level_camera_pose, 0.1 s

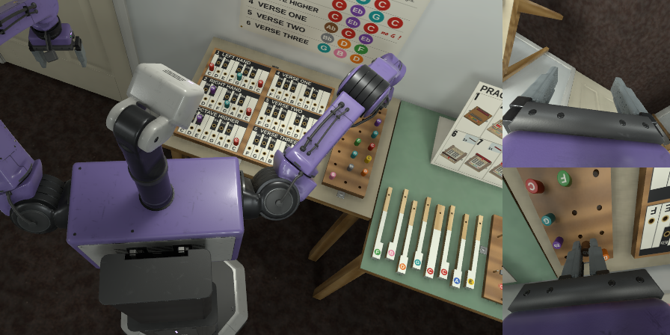R 466 1211 756, 0 100 0, -94 0 33, 15. L -425 1036 757, 0 100 0, -100 0 -8, 94. Base. Camera 1290, 7 91 41, 100 -8 0
R617803439500600500406500533015 L394759439500600500400500492094 B500500500

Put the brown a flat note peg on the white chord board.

R604799445500600500406500533008
